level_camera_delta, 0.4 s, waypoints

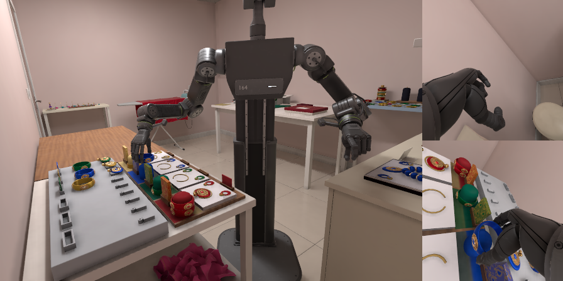R -291 318 933, 1 100 0, -19 0 -98, 69, tips 13 -1 104, 18 81 105, 3 81 105, -11 76 102, -23 77 91. L 387 255 632, -10 93 -36, 26 37 89, 32, tips 13 -9 91, 13 -70 92, 6 -37 62, -8 -34 55, -18 -33 49. Base. Camera 378, -1 27 96, 100 5 0

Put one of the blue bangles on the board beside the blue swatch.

R500504500500500500486t500518501i499489501m500495500r500498500l500500500 L499500499501500500499t500500501i500500500m500500500r500499500l500500500 B500500501
